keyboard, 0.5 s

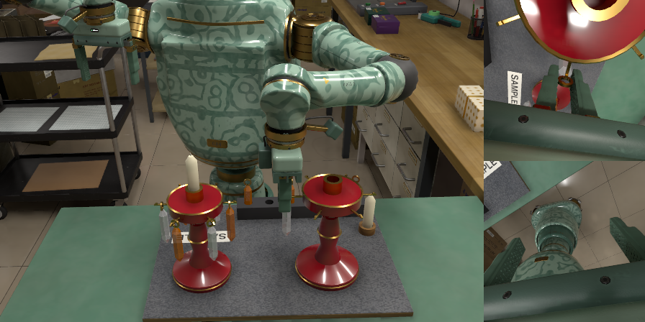R -299 348 996, 0 100 0, -96 0 29, 110. L 59 493 711, -1 100 0, 0 0 -100, 16. Base. Camera 670, -2 50 87, 100 3 0

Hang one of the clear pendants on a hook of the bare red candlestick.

L> d14 f5 x7
